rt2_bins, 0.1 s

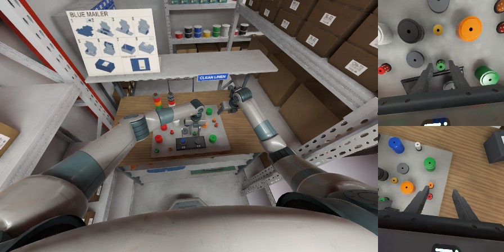R 698 -302 142, 42 5 -91, 11 -99 0, 66. L 615 -91 37, 0 0 -100, -8 -100 0, 45. Base. Head -5 54. Camera 130 -9 798, 58 -5 -81, -9 -100 0

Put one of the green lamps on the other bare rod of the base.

0 128 128 128 128 128 128 124 128 128 128 128 128 128 166 128 128 128 128 128
